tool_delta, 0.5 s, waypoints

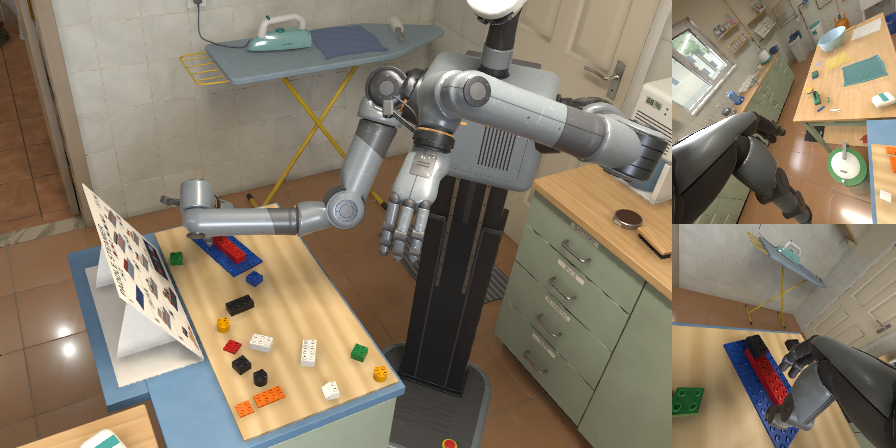R -259 1095 1336, 0 100 0, 34 0 94, 53, tips 16 12 123, 27 81 124, 6 81 124, -13 40 67. L 141 653 826, 0 100 0, 35 0 94, 96, tips 17 13 122, 29 -106 123, 6 -107 125, -18 -107 121. Camera 1191, 3 62 79, 100 -5 0

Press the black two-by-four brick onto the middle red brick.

R416408500500500433501t500500500i500501500m500500500r500500499 L500500500500500500500
